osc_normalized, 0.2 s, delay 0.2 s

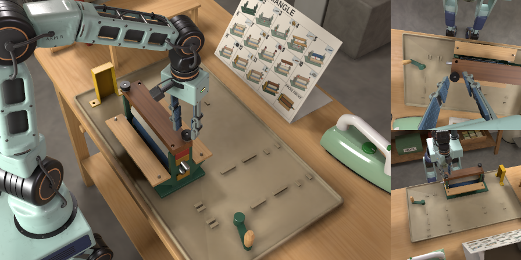R 412 -35 239, 0 0 -100, -38 93 0, 42. Base. Camera -9 -695 1112, 37 55 -75, 83 -56 0

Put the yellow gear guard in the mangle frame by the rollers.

[-0.020, 0.269, 0.023, 0.000, -0.005, 0.178, -0.18, 0.000, 0.000, 0.000]
